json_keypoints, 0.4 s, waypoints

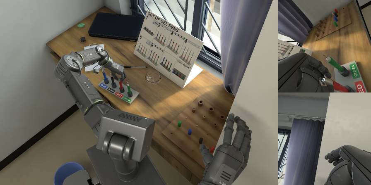R 236 -120 1640, 53 74 -42, 65 -3 76, 81, tips 13 -10 103, 18 89 104, 3 90 105, -11 90 102, -24 88 86. L 275 613 1007, 0 0 -100, -75 66 1, 10, tips 13 -27 105, 20 -52 106, 5 -49 105, -9 -35 52, -18 -33 47. Base. Camera 5 -276 2165, 22 53 -82, 87 -49 -8
{"right": {"points": [172.7, -208.5, 1690.5, 203.6, -118.8, 1601.5, 268.7, -121.5, 1678.2], "thumb": [12.6, -10.4, 103.3], "index": [17.7, 89.0, 104.3], "middle": [3.3, 89.6, 105.3], "ring": [-10.5, 89.9, 102.2], "little": [-23.7, 87.9, 85.8]}, "left": {"points": [275.1, 612.8, 1127.2, 263.1, 623.2, 1007.3, 286.0, 603.2, 1007.1], "thumb": [13.1, -27.3, 104.5], "index": [20.4, -51.9, 105.6], "middle": [5.4, -48.8, 105.3], "ring": [-8.6, -34.5, 51.9], "little": [-17.7, -33.1, 47.3]}, "base": [0.0, 0.0, 0.000]}

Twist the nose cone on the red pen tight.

{"right": {"points": [171.2, -208.4, 1690.7, 202.1, -118.6, 1601.7, 267.2, -121.4, 1678.5], "thumb": [12.5, -10.3, 103.3]}, "left": {"points": [272.6, 611.8, 1127.6, 252.5, 608.8, 1007.6, 292.5, 616.0, 1007.6], "thumb": [13.1, -22.3, 104.5], "index": [20.4, -55.8, 105.6], "middle": [5.4, -55.8, 105.3], "ring": [-8.6, -34.5, 53.9], "little": [-18.1, -33.0, 48.1]}, "base": [0.1, 0.0, 0.000]}
